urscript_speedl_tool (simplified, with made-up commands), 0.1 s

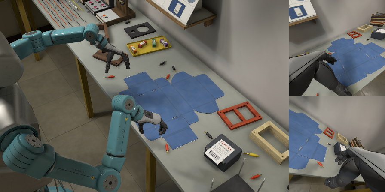R 23 1011 791, 1 100 0, 100 -1 9, 61, tips 19 8 125, 21 84 125, 4 84 126. L -142 994 1175, 8 90 -43, -88 -14 -45, 96, tips 15 12 123, 21 -106 124, 4 -106 125. Base. Camera 1969, 0 71 70, 100 1 0

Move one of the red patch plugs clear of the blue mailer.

right: speedl(in_tool([0.003, -0.002, 0.095, 0.00, 0.00, 0.00]), a=5)
right: rq_move(94)
right: set_thumb([0.000, 0.000, 0.000])
right: set_index([0.000, 0.000, 0.000])
right: set_middle([0.000, 0.000, 0.000])
left: speedl(in_tool([-0.036, -0.014, 0.090, 0.00, 0.00, 0.00]), a=5)
left: rq_move(0)
left: set_thumb([0.000, 0.000, 0.000])
left: set_index([0.000, 0.000, 0.000])
left: set_middle([0.000, 0.000, 0.000])
set_base([0.000, 0.000, 0.00])
